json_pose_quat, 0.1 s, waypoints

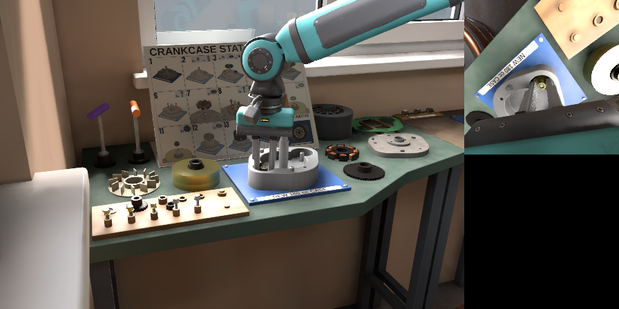R 664 -134 50, 0 0 -100, 100 0 0, 20. Base. Camera 611 690 396, 14 -92 -36, -99 -14 -1
{"arm": {"position": [0.664, -0.134, 0.050], "rotation": [0.000, 0.708, 0.706, 0.001], "gripper": 0.020}, "base": [0.000, 0.000, 0.000]}

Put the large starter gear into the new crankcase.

{"arm": {"position": [0.664, -0.134, 0.065], "rotation": [0.000, 0.704, 0.710, 0.001]}, "base": [0.001, 0.000, 0.000]}
